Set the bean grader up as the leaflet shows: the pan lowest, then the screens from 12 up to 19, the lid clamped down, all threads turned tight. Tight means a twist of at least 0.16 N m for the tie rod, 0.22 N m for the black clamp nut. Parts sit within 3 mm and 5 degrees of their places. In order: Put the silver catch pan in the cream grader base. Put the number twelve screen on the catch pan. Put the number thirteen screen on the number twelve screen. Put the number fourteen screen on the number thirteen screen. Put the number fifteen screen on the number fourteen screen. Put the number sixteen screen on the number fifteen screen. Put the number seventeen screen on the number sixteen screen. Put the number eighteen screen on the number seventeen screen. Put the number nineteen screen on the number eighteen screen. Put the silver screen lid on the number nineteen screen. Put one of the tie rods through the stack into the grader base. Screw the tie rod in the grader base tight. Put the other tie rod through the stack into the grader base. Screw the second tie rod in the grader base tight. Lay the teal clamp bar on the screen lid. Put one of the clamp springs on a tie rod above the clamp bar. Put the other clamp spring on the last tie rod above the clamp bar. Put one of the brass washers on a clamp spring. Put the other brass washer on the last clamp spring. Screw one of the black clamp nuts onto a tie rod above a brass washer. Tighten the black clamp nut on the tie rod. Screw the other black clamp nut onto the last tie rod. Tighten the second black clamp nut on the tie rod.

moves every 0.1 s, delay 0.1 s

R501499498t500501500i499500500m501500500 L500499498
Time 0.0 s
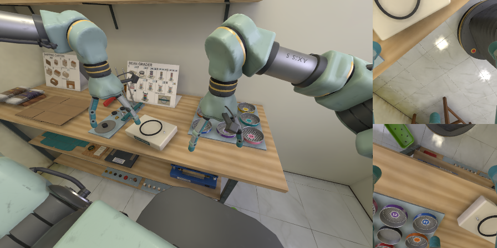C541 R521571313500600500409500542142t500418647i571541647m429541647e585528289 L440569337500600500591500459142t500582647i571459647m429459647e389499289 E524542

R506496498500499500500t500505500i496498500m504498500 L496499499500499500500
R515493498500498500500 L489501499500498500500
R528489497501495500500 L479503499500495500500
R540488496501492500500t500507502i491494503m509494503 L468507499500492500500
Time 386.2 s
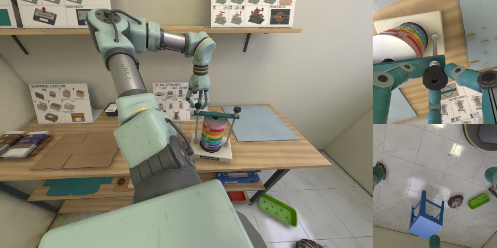C540 R598581120500600500515500599140t500421646i567539646m432539647e545556088 L515579375500600500400500500030t500523647i520488647m481489648e450509349 E574541

L499500500500569500500t500486494i482511491m517508491
L499499500500569500500
L499499500500569500500i484510492
L499499499500569500500m517507491
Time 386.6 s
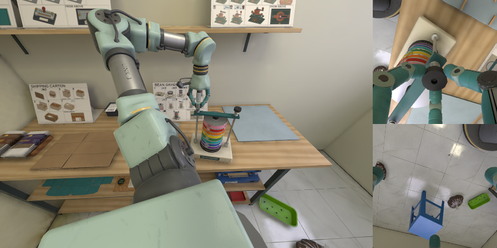C540 R598580120500600500515500599140t500421646i567539646m432539647e545555087 L515579375500600500435500576027t500521646i519489646m481490647e451509349 E574541

L499499499500569500500
L499499499500569500500
L499499500500569500500e499502501
L499498499500569499500
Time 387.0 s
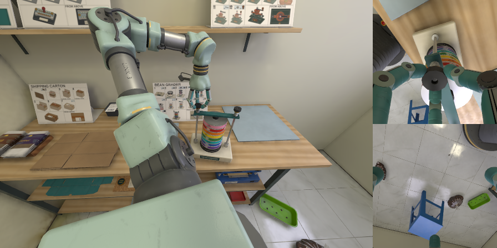C540 R598580120500600500515500599140t500421646i567539646m432539647e545555087 L515579375500600500515500599027t500521646i519490646m481490646e451508349 E574541

L499498499500569499500
L499499499500569499500
L499499499500569500500
L499499499500570500500
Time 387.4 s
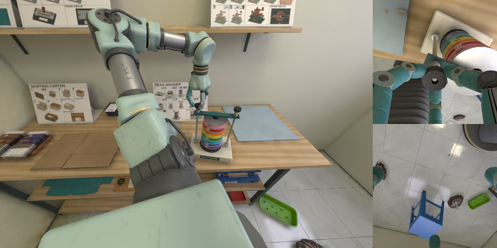C540 R598580120500600500515500599140t500421646i567539646m432539647e545555087 L515579375500600500585500552027t500521646i519490646m481490646e451508349 E574541

L499499500500570500500
L498499500500569499500
L498498500500569499500
L498498500500569500500e499502502
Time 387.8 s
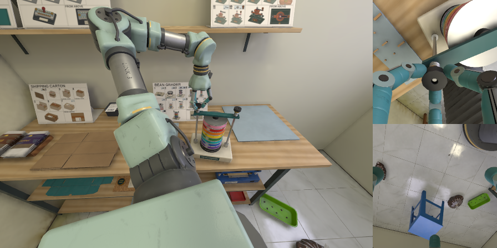C540 R598580120500600500515500599140t500421646i567539646m432539647e545555087 L515580375500600500595500468027t500521646i519490646m481490646e451508349 E574541

L499499500501569500500
L499499500500569500500i484508492m517507492
L499499500500569500500
L499498500500569500500
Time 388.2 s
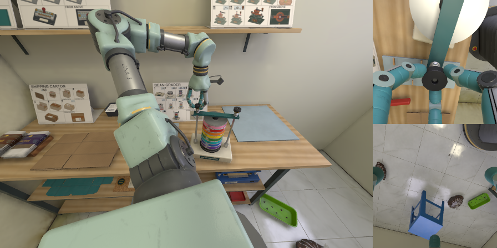C540 R598581120500600500515500599140t500421646i567539646m432539647e545556087 L515580375500600500537500407027t500521646i519490646m481490646e451509349 E574541

L499499500500569500500
L499499500500565500500
L499499500500545500500
L499498500500523500500
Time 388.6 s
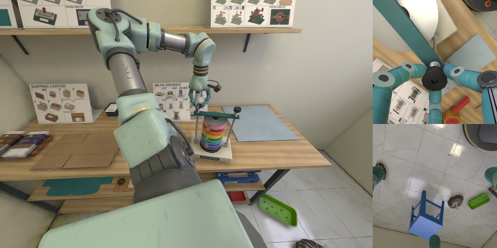C540 R598581120500600500515500599140t500421646i567539646m432539647e545556087 L515580375500600500457500410027t500521646i519490646m481490646e451508349 E574541

Lt500490495i486507493m515505493
Lt500492497i489505495m513503495
hold
L499499500500498500500t500494497i491504496m510502496
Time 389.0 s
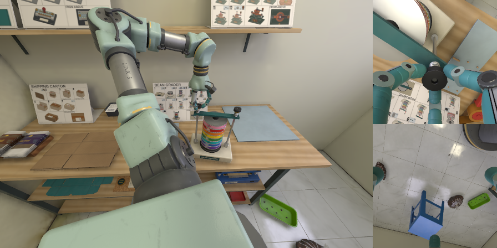C540 R598581120500600500515500599140t500421646i567539646m432539647e545556087 L515580375500600500446500416027t500522646i519489646m481489647e451508349 E574541

L499499500500492500500t500498499i497502499m503501499
L499499500500482500500t500501500i501500500m499500500e499504501
L499499500500464500500t500502500i501499500m498499500
L499499500500447500500t500503500i502497500m497499500
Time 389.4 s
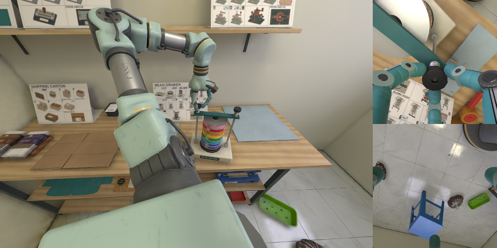C540 R598581120500600500515500599140t500421646i567539646m432539647e545555088 L515580375500600500465500406031t500523646i521490646m480488647e451509349 E574541

L498499500500436500500t500503500
L498499500500433500500
L499499499500433500500i501499500m498499500
L499499499500433500500e499502501
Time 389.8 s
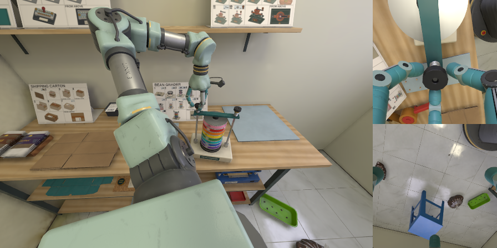C540 R598580120500600500515500599140t500421646i567539646m432539647e545555087 L515580375500600500535500406035t500526646i522487646m478487647e451508349 E574541

L499499499500432500500i501499500
L499499500500432500500t500501500
L499499500500432500500
L499499500501433500500
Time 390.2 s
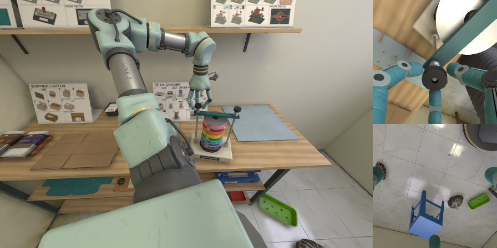C540 R598580120500600500515500599140t500421646i567539646m432539647e545555087 L515580375500600499597500475038t500527646i523487646m476487647e451508349 E574541

L499499500501433500500
L499499499500433500500e499502501
L499499499500432500500
L498499500500432500500
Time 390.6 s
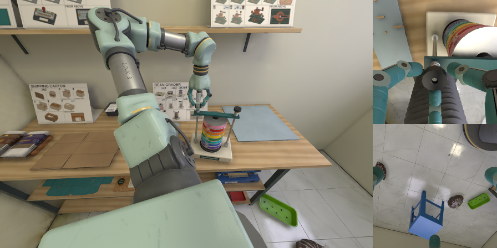C540 R598580120500600500515500599140t500421646i567539646m432539647e545555088 L515579375500600500589500546038t500527646i523486646m476487647e451508349 E574541

L498499500500432500500
L499499500500433500500
L499499499500433500500e500502502
L499499500500432500500
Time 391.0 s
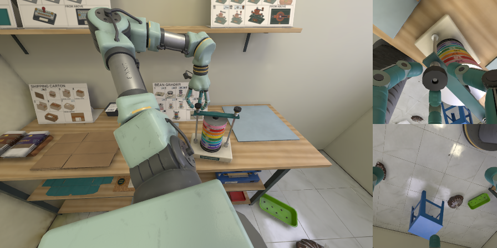C540 R598580120500600500515500599140t500421646i567539646m432539647e545555087 L515580375500600500513500599038t500527646i523486646m476487647e451508349 E574541

L499499500500432500500
L499499500500432500500
L499499499500433500500
L499499499500433500500e500502501
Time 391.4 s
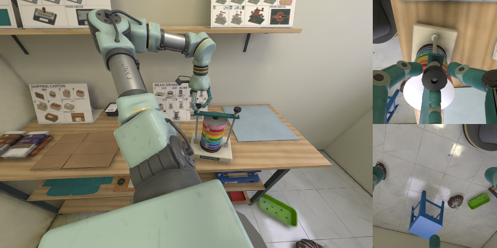C540 R598581120500600500515500599140t500421646i567539646m432539647e545556087 L515580375500600500434500575038t500527646i523486646m476487647e451509349 E574541

L499499500500433500500
L499499500500432500500
L499499500500432500500
L499499500500436500500
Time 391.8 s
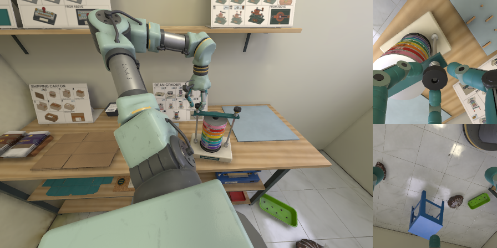C540 R598581120500600500515500599140t500421646i567539646m432539647e545555087 L515580375500600500401500511038t500527646i523486646m476487647e451509349 E574541

L499499500500456500500
hold
L499499499500494499500
hold
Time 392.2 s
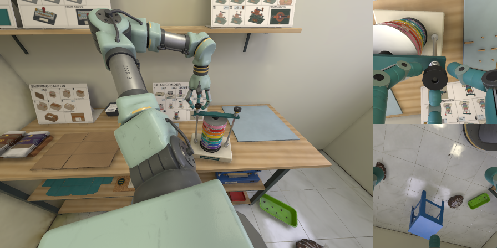C540 R598581120500600500515500599140t500421646i567539646m432539647e545555087 L515580375500600500407500462038t500527646i523486646m476487647e451509349 E574541

hold
L498499500500509500500t500496500i497502500m504502500
L499499500500520500500t500495500i496502500m505503500
L499499500500537500500t500495500i496502500m505503500e501502502
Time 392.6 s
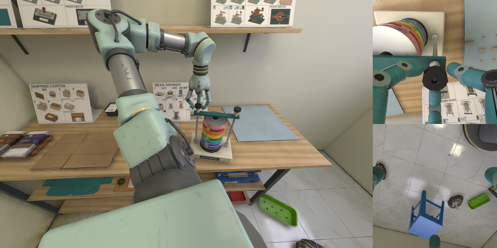C540 R598581120500600500515500599140t500421646i567539646m432539647e545555087 L515580375500600500406500467035t500525647i522487646m478487647e451509349 E574541

L499499500500551500500t500495500i496502500m505503499
L499499500500560500500t500501500i496503500m501500499
L499499500500563500500t500498499i499501499m504501499
L499499499501564500500t500491496i489507494m514505494
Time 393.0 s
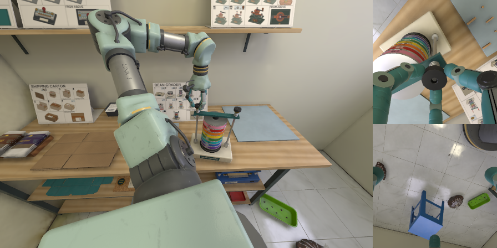C540 R598581120500600500515500599140t500421646i567539646m432539647e545556087 L515580375500600500404500529030t500523647i519488647m479490647e451509349 E574541

L499499499501564500500t500482492i480513488m523511488
L498499499500564500500t500478489i474516483m528515482e500502501
L498499499500563500500m527514483
L498498499500563500500t500480490
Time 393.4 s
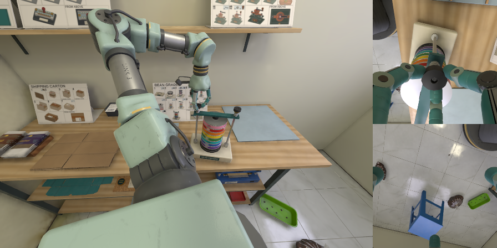C540 R598581120500600500515500599140t500421646i567539646m432539647e545556087 L515580375500600500463500593026t500520646i518488646m481492646e450509349 E574541

L498498499500564500500m528512483
L499498499500564500500t500482491i478516486m526511485
L499498500500564500500t500480490i476517484m528512483
L498498500500563500500
